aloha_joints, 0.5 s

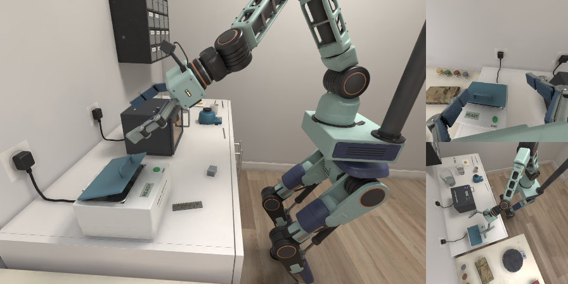R joints -6 32 36 103 73 -35 97, 659 314 232, 82 15 -56, 30 -94 18, 138. Torso joints 315. Camera 452 778 422, 3 -89 -45, -100 -5 3
[-0.109, 0.567, 0.634, 1.803, 1.274, -0.604, 1.685, 1.00, 0.315]

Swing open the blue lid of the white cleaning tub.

[-0.109, 0.770, 0.924, 1.677, 1.380, -0.978, 1.766, 1.00, 0.315]
